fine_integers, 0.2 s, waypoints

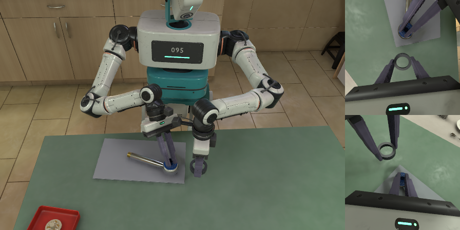R 502 4 64, 48 31 -82, 55 -84 0, 15. L 533 102 88, 0 0 -100, -100 6 0, 59. Base. Camera 1171 42 926, -73 -4 -69, -7 100 1
50243,379,6400,-27261,-8125,-8573,1474,53286,10150,8834,21545,-22819,-9,5864,0,0,0

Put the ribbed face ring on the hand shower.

50223,379,6339,-27314,-8015,-8565,3174,53240,10089,8820,21545,-22818,-11,4870,-61,-1,-4
